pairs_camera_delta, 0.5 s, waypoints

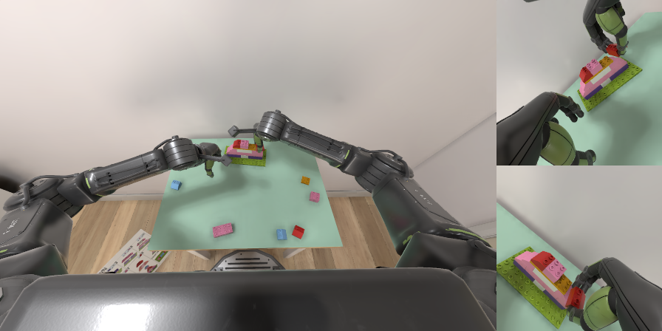R 42 -78 654, 1 56 83, -7 -83 56, 26, tips 15 26 124, 23 67 126, 6 68 125, -10 42 56, -22 42 51. L -125 3 608, 0 57 82, -16 81 -57, 55, tips 15 -12 124, 24 -81 125, 7 -81 125, -10 -41 67, -21 -39 60. Base. Head -1 55. Camera 1347, 0 -57 -82

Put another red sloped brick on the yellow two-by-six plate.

R: position x=-23 y=-17 z=+18 rotation rx=+0.9 ry=+8.1 rz=+10.5 grip=-15 thumb thumb_x=+3 thumb_y=+25 thumb_z=-8 index index_x=-2 index_y=-14 index_z=-4 middle middle_x=+0 middle_y=-11 middle_z=-4 ring ring_x=+0 ring_y=+0 ring_z=+0 little little_x=+0 little_y=+0 little_z=+0 | L: position x=+0 y=+0 z=+0 grip=+1 thumb thumb_x=+0 thumb_y=+1 thumb_z=+0 index index_x=+0 index_y=+0 index_z=+0 middle middle_x=+0 middle_y=+0 middle_z=+0 ring ring_x=+0 ring_y=+0 ring_z=-1 little little_x=+0 little_y=+0 little_z=+0 | base forward=+0 left=+0 turn_left=+0.0 | head pan=-0.1 tilt=-0.1
